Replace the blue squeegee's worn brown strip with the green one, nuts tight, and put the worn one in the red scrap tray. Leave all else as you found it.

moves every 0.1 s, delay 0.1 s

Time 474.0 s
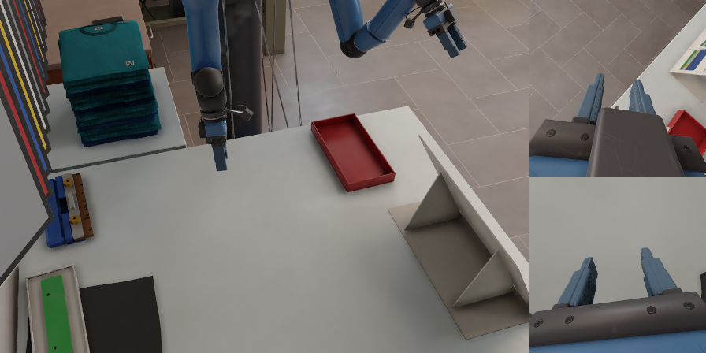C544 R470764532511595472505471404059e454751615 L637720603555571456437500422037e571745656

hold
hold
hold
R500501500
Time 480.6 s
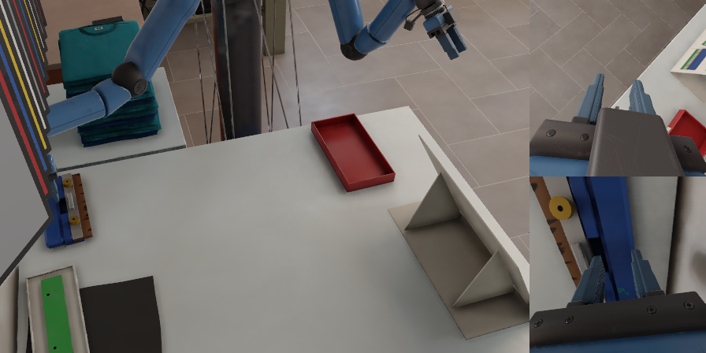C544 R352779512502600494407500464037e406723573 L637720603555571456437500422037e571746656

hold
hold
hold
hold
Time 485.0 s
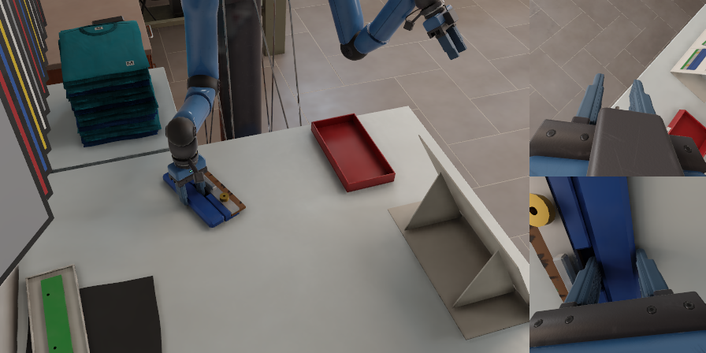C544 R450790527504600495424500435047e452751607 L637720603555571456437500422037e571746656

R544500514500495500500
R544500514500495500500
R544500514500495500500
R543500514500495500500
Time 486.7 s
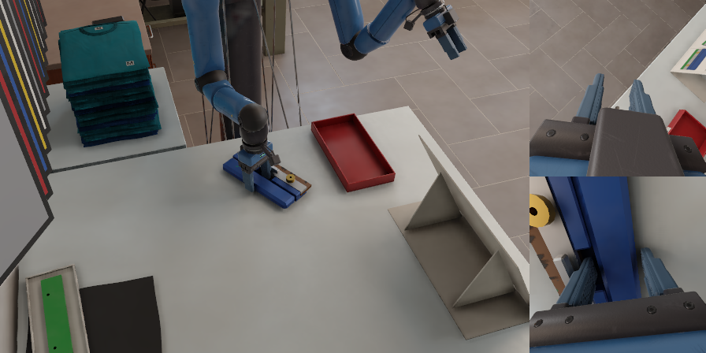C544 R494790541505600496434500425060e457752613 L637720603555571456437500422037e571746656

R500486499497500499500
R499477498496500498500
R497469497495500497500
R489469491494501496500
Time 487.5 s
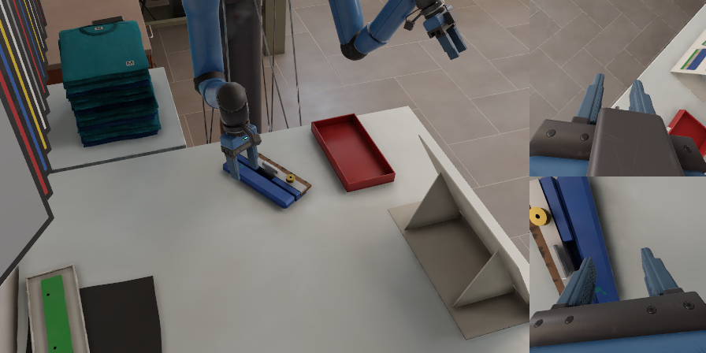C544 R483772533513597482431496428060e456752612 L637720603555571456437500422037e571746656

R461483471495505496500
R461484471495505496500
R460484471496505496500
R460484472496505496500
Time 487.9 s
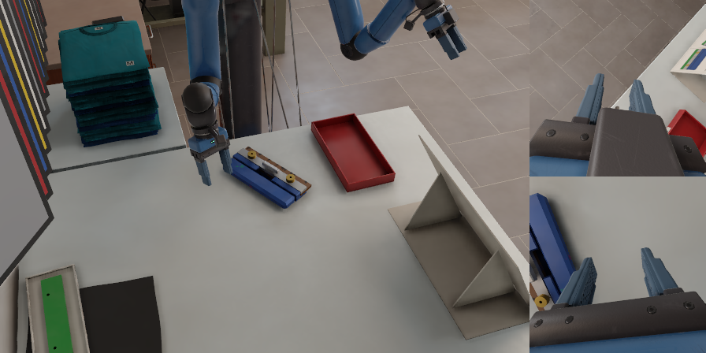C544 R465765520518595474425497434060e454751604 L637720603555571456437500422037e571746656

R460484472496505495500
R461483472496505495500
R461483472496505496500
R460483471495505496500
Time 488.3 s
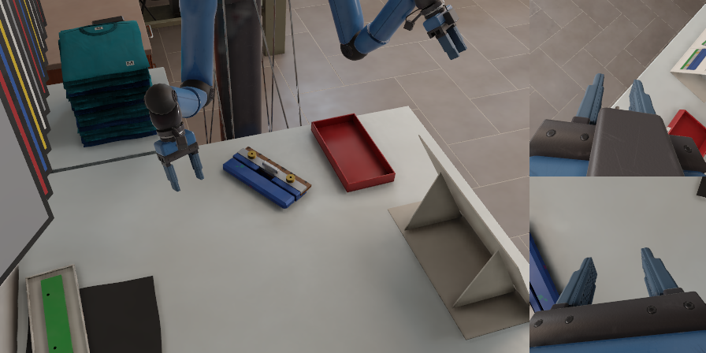C544 R448757507524592467420499440060e448748593 L637720603555571456437500422037e571746656

R460483471494505495500
R460483471493505495500
R460483471493506496500
R460483472493506497500
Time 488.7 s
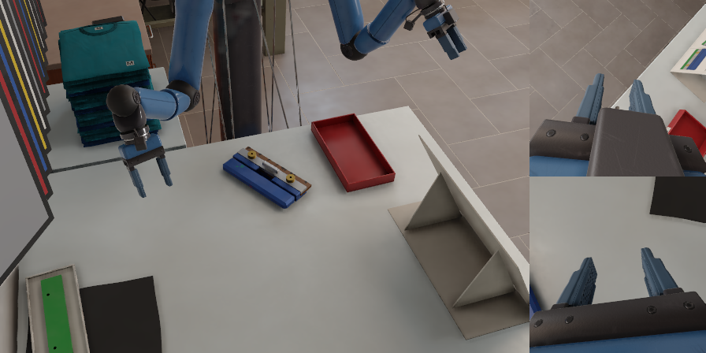C544 R430750494528586458416501446060e439743583 L637720603555571456437500422037e571746656

R460483472492505497500
R460483471492505496500
R460482471492505496500
R460482471492505497500
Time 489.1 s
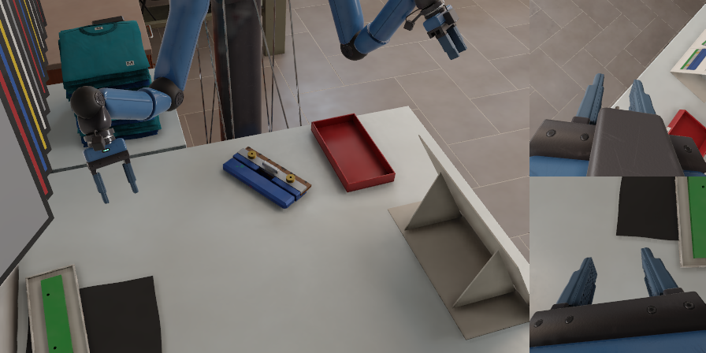C544 R412742481529579446412500453060e429736575 L637720603555571456437500422037e571746656

R460483471492506497500
R460483471492506497500
R459482471492505497500
R459482471492505497500
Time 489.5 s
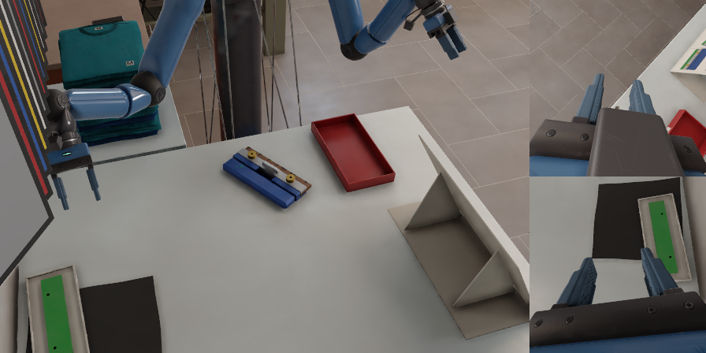C544 R394735467528570435408500460060e419727568 L637720603555571456437500422037e571746656

R459482472492506497500
R462483473493506498500
R466485475493505498500
R473488481494504499500
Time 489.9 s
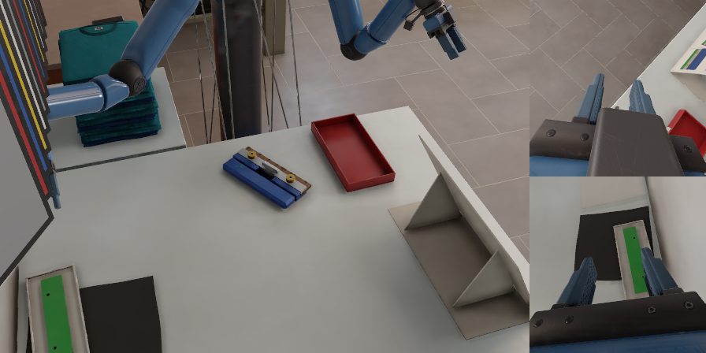C544 R376727455526562426405500467060e408713561 L637720603555571456437500422037e571746656

R481492487496503500500
R491496492
R497498497
hold
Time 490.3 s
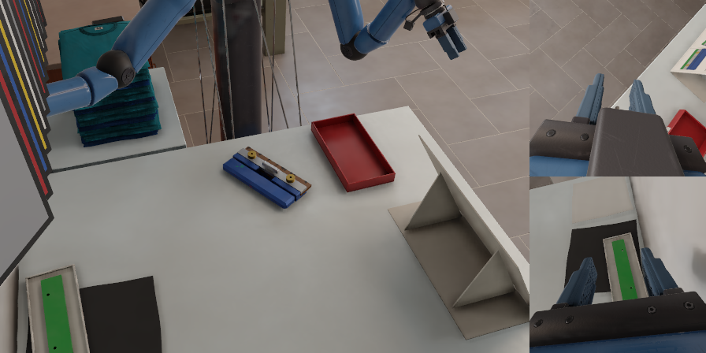C544 R369724450524558422404500470060e403704558 L637720603555571456437500422037e571746656

hold
hold
R500501500 L500501500
R500505500e500506500 L500505500e500505500
R501510500e500512500 L500510500e501511500
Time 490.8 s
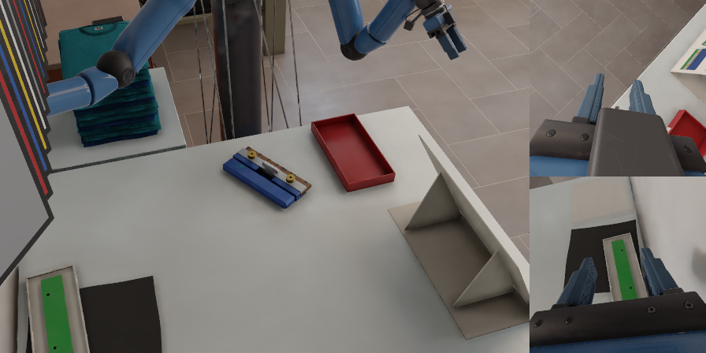C544 R369724450524558422404500471060e403704558 L637721602555571456437500422037e571746656

R501515500e500517500 L500515500e501516499
R500519500e500520500 L500519500e500519500
R500524500e500522501 L500524500e498522502
R500526500e500522501 L500525500e496523503
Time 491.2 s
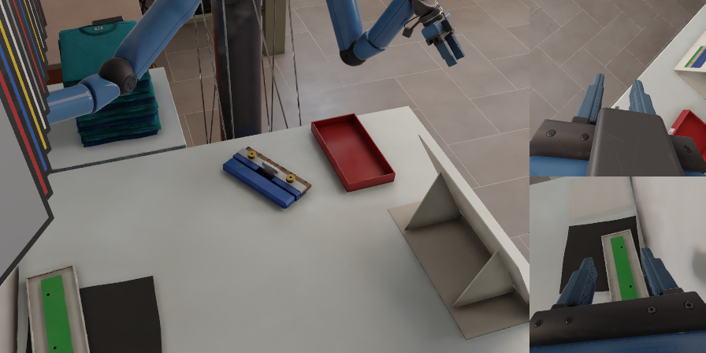C544 R369731450524558422404500471060e403711558 L637727602555571456437500422037e571753656

R500524501e500522501 L500524501e497522503
R500521501e500521501 L500521501e499521501
R500519500e500520500 L500520500e500520500
R500518500e500519500 L500518500e501519499
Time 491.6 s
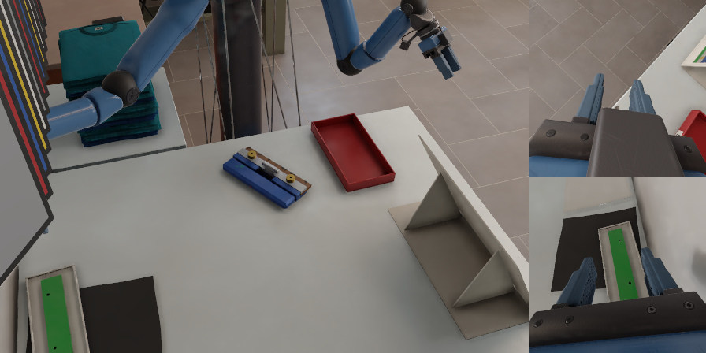C544 R369742450524558422404500471060e404721558 L637738603555571456437500422037e570763657

R500519500e500519500 L500519500e500519500
R500519500e500520500 L500519500e500519500
R500519500e500520500 L500520500e500520500
R500518500e500520500 L500519500e501520499
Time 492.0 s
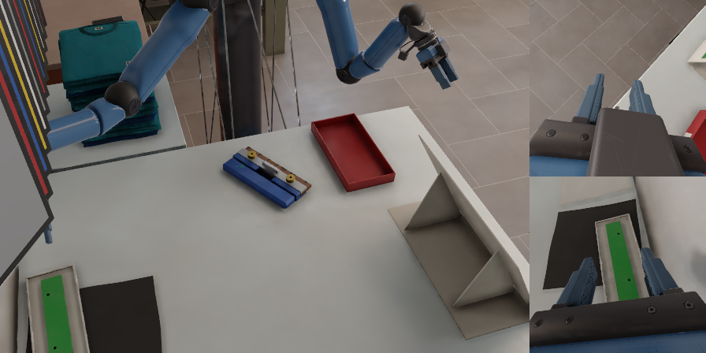C544 R369751450524558422404500471060e404729558 L637747602555571456437500422037e570771657

R500519500e500520500 L500519501e501520499
R500520500e500521500 L500520501e500520500
R500520500e500521501 L500520500e500520500
R500521501e500521501 L500520500e500520500
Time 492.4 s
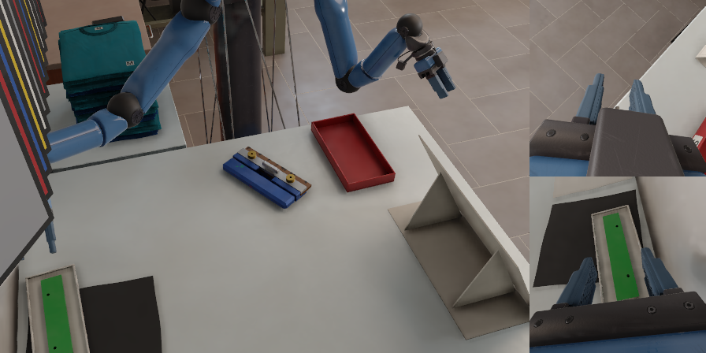C544 R369760450524558422404500471060e404738558 L637756603555571456437500422037e570781657

R500520501e500520501 L500519500e500520500
R500519500e500519500 L500519500e500519500
R500517500e500519500 L500518500e501519500
R500518500e500520500 L500519500e500520500
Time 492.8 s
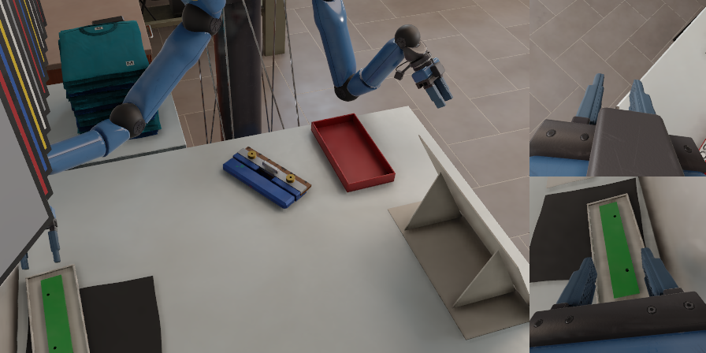C544 R369769450524558422404500471060e404747558 L637765602555571456437500422037e570789657

R500519500e500520500 L500519500e501520499
R500516500e499520500 L500516500e503519498
R500511500e499516500 L500511500e504515497
R500506500e499509500 L500506501e502508498
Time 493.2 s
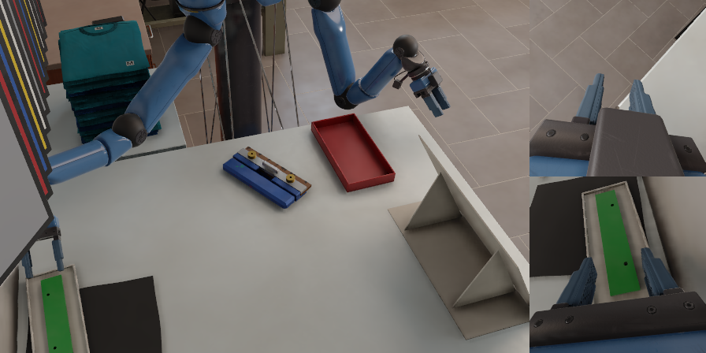C544 R369777450524558422404500471060e403756558 L637773602555571456437500422037e571798656

hold
hold
hold
hold
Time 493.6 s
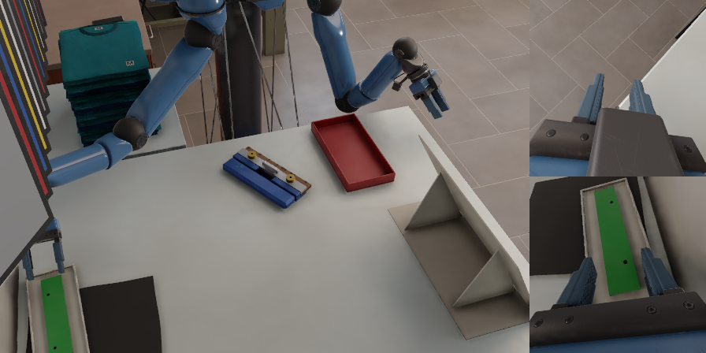C544 R369778450524558422404500471060e403758558 L637774603555571456437500422037e571800656

hold
R500505500500500499500
R500511500 L500500500
R501518500
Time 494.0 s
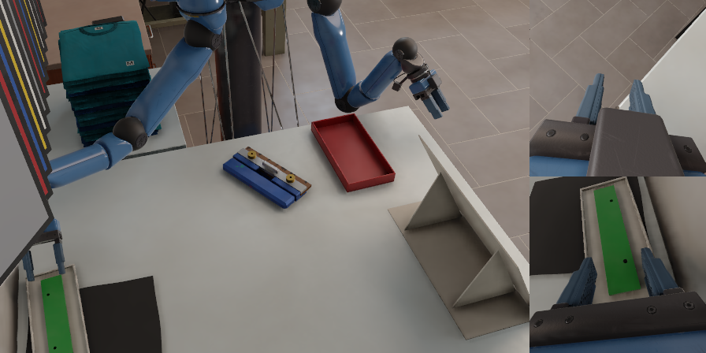C544 R369780450524557422404500471060e403758558 L637775603555571456437500422037e571800656

R501521500
R501518500
R500512500
R500506500
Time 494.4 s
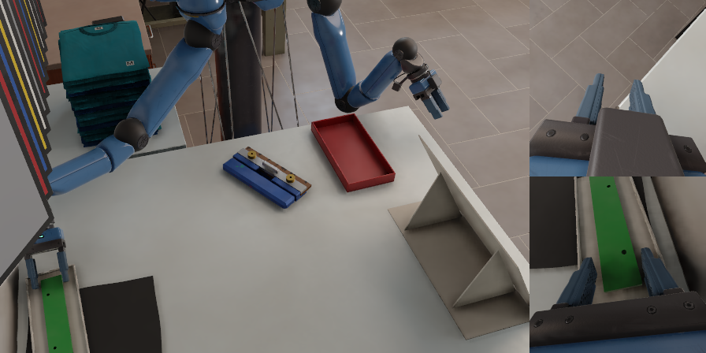C544 R369788450524557422404500471060e404760558 L637775603555571456437500422037e571800656

hold
hold
R500500500500500500478
hold
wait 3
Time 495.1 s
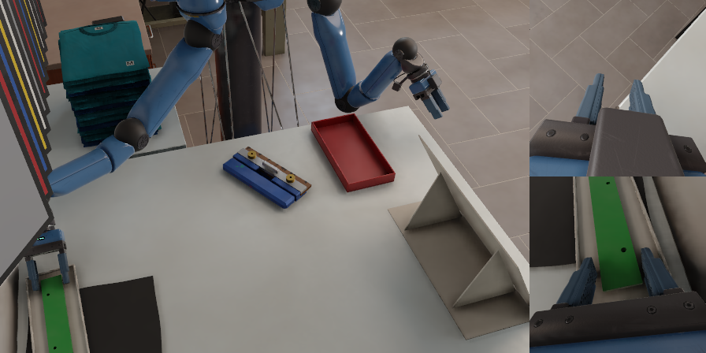C544 R369789450524557422404500471058e404760559 L637775603555571456437500422037e571800656

hold
R500497500
R500492500
R500487500499500500500
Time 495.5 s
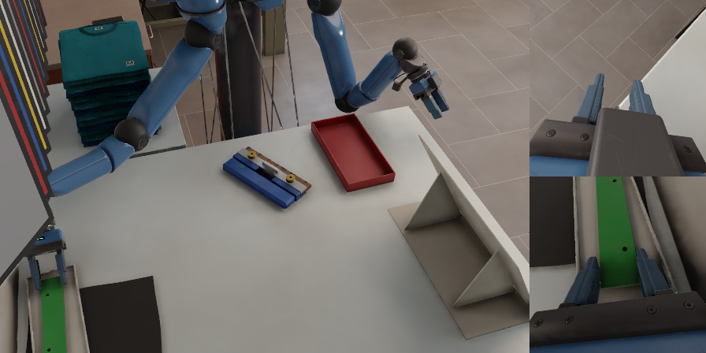C544 R369789450524558422404500471049e404760558 L637775603555571456437500422037e571800656

R500485500
R500489501
R500494500
R500499500
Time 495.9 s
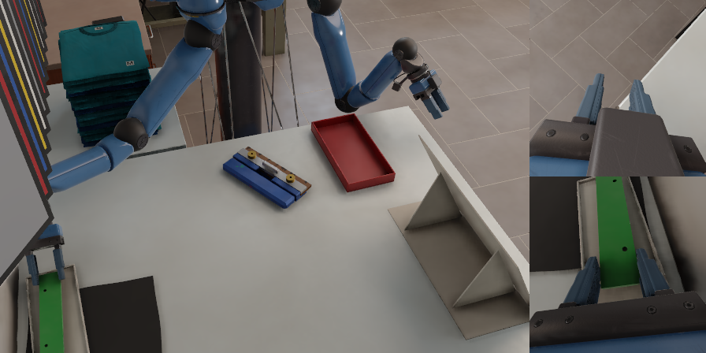C544 R369784450524557422404500471049e404759558 L637775603555571456437500422037e571800656

hold
hold
R500498501 L500499500
R500495501e500496500 L500496500e500496500
R500491500e500491500 L500491501e499491501
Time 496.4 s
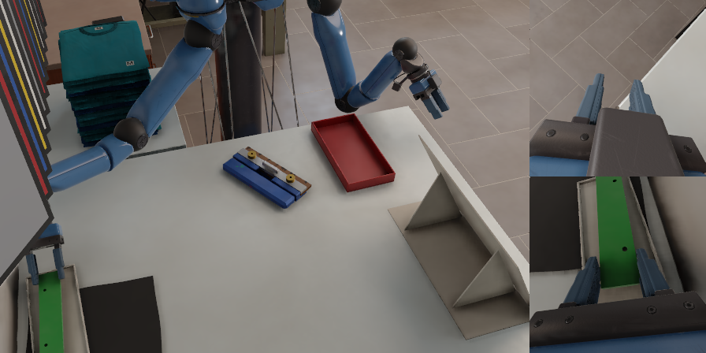C544 R369783450524557422404500471049e404759558 L637775602555571456437500422037e571800655

R500486500e500487500 L500487501e499487501
R500483501e500484500 L500484501e499483500
R500479501e500481500 L500480500e501480499
R500475500e500479500 L500476500e503478498
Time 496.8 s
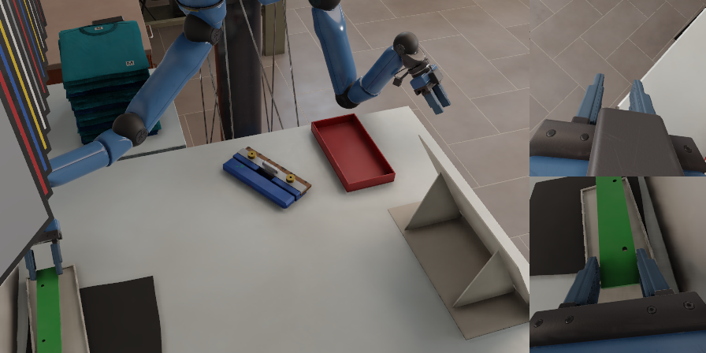C544 R369778450524557422404500471049e404754558 L637769603555571456437500422037e571795656

R500473500e500479500 L500474500e504477497
R501476500e500479500 L500477500e502479499
R500478500e500480500 L500479501e501480500
R500480500e500481500 L500481501e500481501
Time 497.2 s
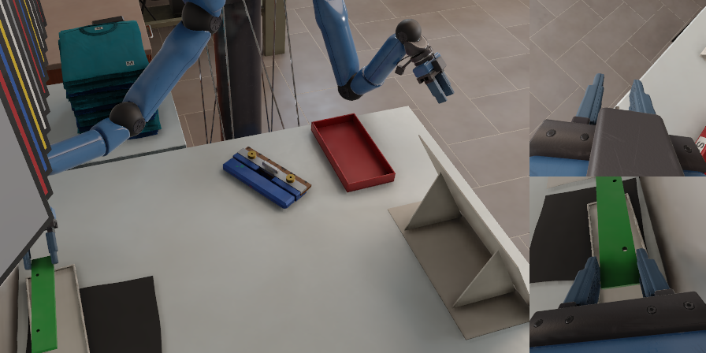C544 R369767450524557422404500471049e404744558 L637758602555571456437500422037e573785655

R500480501e500481501 L501481500e500480500
R500479501e500481501 L500480500e500480500
R500479500e500480500 L500480501e500480500
R500479500e500480500 L500480501e500480500
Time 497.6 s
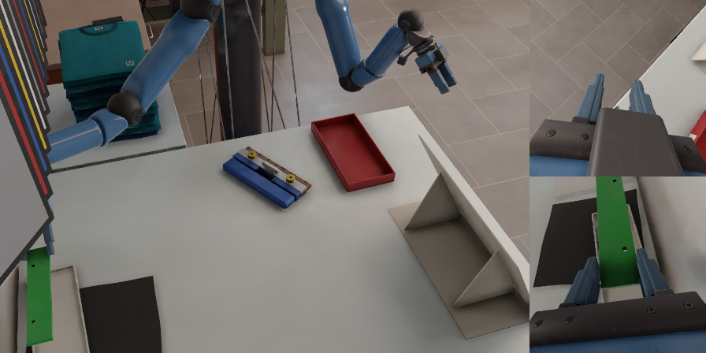C544 R369758450524557422404500471049e404735558 L637749602555571456437500422037e573776655

R500479500e500480500 L500480500e500480500
R500480501e500481501 L500481500e499481501
R500479501e500481501 L500480500e500480500
R500480500e500481500 L500480501e500480500
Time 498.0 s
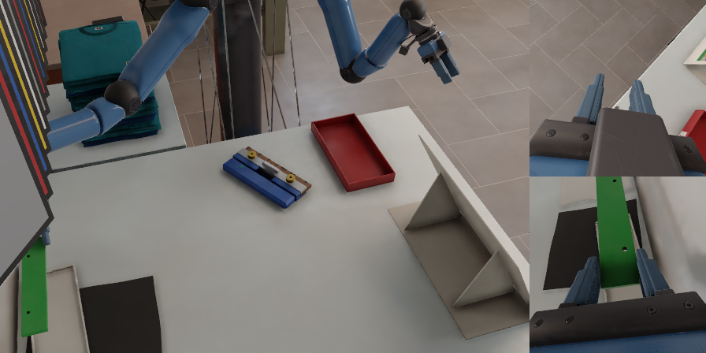C544 R369749450524557422404500471049e404726558 L637740602555571456437500422037e572767655

R500479500e500480500 L500479501e501480500
R501479500e500481500 L500481500e499480500
R500479501e500481500 L500480500e500480500
R500479501e500481500 L500480500e500480500
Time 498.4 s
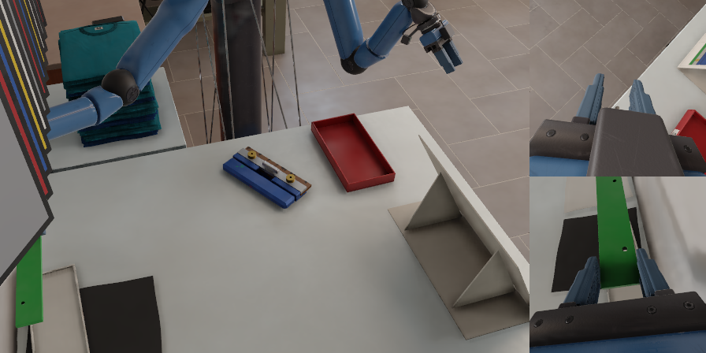C544 R369740450524557422404500471049e404717558 L637731602555571456437500422037e573758655

R500479500e500480500 L501480501e500480500
R500480500e500480500 L500481501e500480501
R500479500e500481500 L500480500e500480500
R500479501e500481500 L500480500e500480500
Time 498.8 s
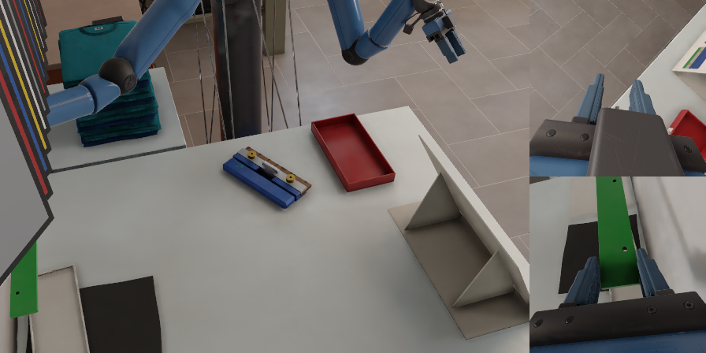C544 R369731450524557422404500471049e404708558 L637722603555571456437500422037e573749655

R500479501e500481500 L500480501e500480500
R500480501e500481500 L500480501e500480500
R500480500e500481500 L500480500e500480500
R500482500e500481500 L500483500e498481502
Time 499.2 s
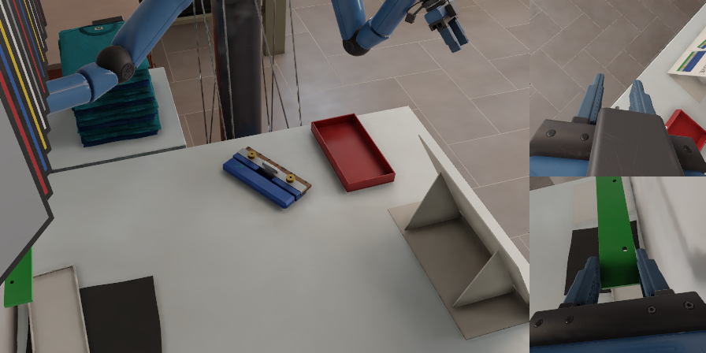C544 R369722450524557422404500471049e404699558 L637713603555571456437500422037e573740655

R501485500e501482501 L500486500e495483504
R501490501e501487501 L500490501e496488503
R500494501 L501495501
hold
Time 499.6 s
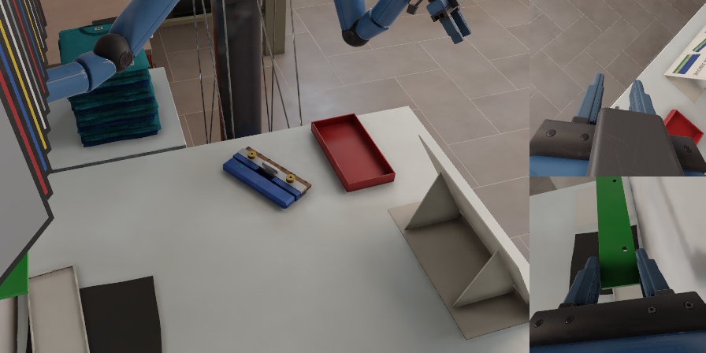C544 R369716450524557422404500471049e404692558 L637707603555571456437500422037e571733656

R500498500
hold
hold
hold
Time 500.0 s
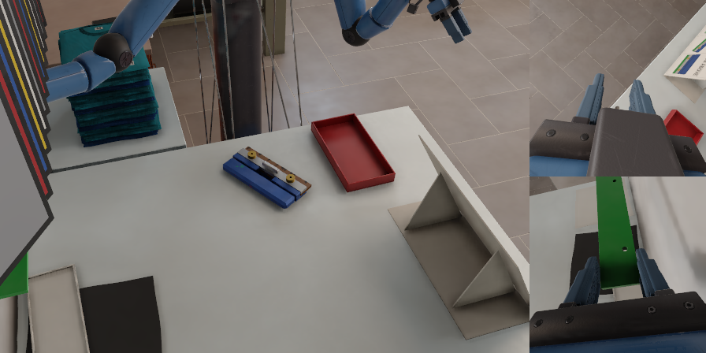C544 R369716450524557422404500471049e404692558 L637707602555571456437500422037e571733656

R507503504499499500500
R515509509499498500500
R525516514499497500500
R533521519499495500500
